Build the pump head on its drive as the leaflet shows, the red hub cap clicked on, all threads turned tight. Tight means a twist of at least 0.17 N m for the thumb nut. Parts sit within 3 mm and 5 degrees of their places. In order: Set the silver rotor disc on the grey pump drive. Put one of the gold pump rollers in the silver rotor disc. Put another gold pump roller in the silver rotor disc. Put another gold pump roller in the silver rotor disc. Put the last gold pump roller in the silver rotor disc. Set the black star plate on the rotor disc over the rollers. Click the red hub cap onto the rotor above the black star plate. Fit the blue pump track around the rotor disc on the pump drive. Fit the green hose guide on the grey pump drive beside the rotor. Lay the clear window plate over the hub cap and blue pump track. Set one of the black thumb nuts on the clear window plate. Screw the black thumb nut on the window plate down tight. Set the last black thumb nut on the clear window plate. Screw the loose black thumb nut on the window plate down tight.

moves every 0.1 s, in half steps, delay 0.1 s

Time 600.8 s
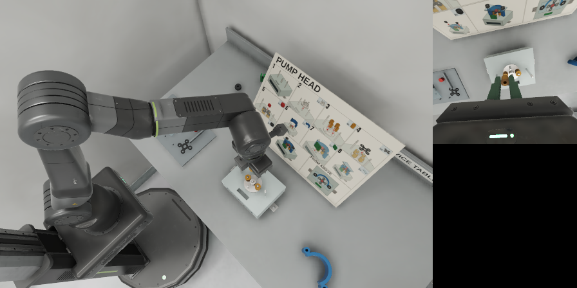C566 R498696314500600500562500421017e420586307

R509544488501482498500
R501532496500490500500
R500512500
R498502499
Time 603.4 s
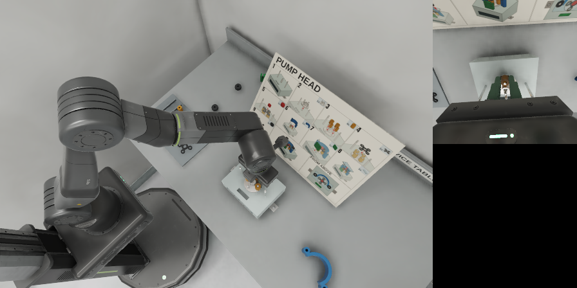C566 R501714312499600500570501429017e431594308

hold
R498498501498500499510
R498498501499500498508
hold
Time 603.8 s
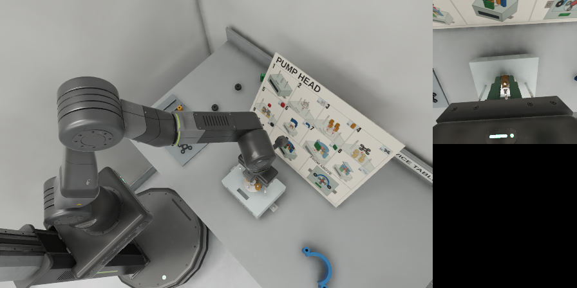C566 R501714312500600500570500429017e431594308

hold
hold
hold
hold
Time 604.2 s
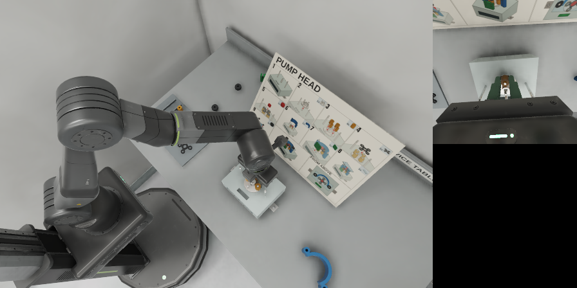C566 R501714312500600500570499429025e430594308

R496498499
hold
hold
hold
R498472501
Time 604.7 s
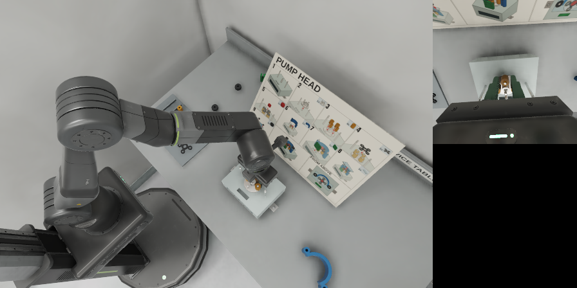C566 R501714312500600500570499429025e430594308

R493446504
R478434521
R460442539
R443462557
